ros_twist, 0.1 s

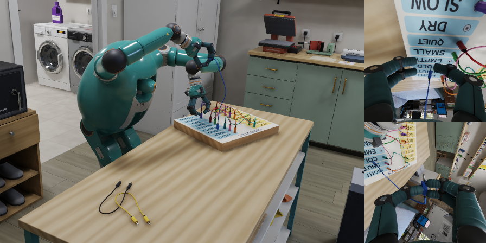R 509 -15 384, 49 69 -53, 8 57 82, 4, tips 0 -12 129, 12 9 130, -12 9 130. L 471 7 105, 34 -12 -93, 35 94 0, 29, tips 0 24 130, 12 -23 131, -12 -22 131. Base. Camera 1202 -1525 705, -45 82 -35, 87 50 6

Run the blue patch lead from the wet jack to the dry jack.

right_twist: {linear: {x: 0.006, y: 0.007, z: -0.026}, angular: {x: 0.00, y: 0.00, z: 0.00}}
right_gripper: {position: 0.000}
right_thumb: {thumb_x: 0.000, thumb_y: 0.000, thumb_z: 0.000}
right_index: {index_x: 0.000, index_y: 0.000, index_z: 0.000}
right_middle: {middle_x: 0.000, middle_y: 0.000, middle_z: 0.000}
left_twist: {linear: {x: -0.001, y: -0.032, z: -0.039}, angular: {x: 0.00, y: 0.00, z: 0.00}}
left_gripper: {position: 0.029}
left_thumb: {thumb_x: 0.000, thumb_y: 0.000, thumb_z: 0.000}
left_index: {index_x: 0.000, index_y: 0.000, index_z: 0.000}
left_middle: {middle_x: 0.000, middle_y: 0.000, middle_z: 0.000}
cmd_vel: {linear: {x: 0.000, y: 0.000}, angular: {z: 0.00}}
